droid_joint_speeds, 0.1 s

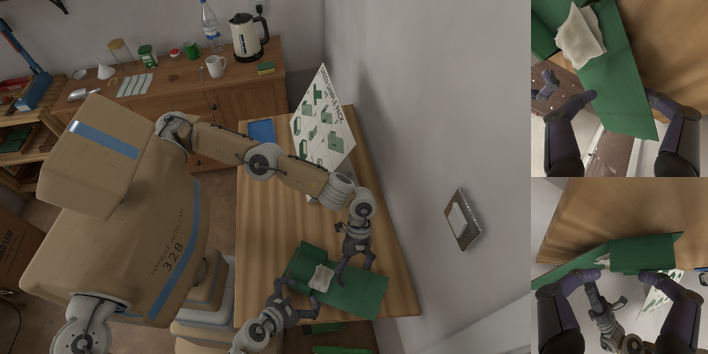R joints 55 42 -70 119 -37 -28 -10, 415 -53 50, 43 68 -59, -82 57 6, 50, tips 0 -33 131, 0 33 130. L joints 90 -14 -143 18 -16 64 37, 547 -8 49, -4 -51 -86, 75 55 -36, 66, tips 0 42 142, 0 -41 143. Torso joints 480. Base. Camera 481 -304 922, -21 58 -79, 98 14 -16

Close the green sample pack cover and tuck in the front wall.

[0.00, 0.00, 0.00, 0.00, 0.00, 0.00, 0.00, 0.60, 0.000, 0.000, 0.000, 0.000, 0.000, 0.000, 0.23, -0.06, -0.19, 0.00, 0.06, 0.40, 0.09, 0.48, 0.000, 0.000, 0.000, 0.000, 0.000, 0.000, 0.000, 0.000, 0.000, 0.00]
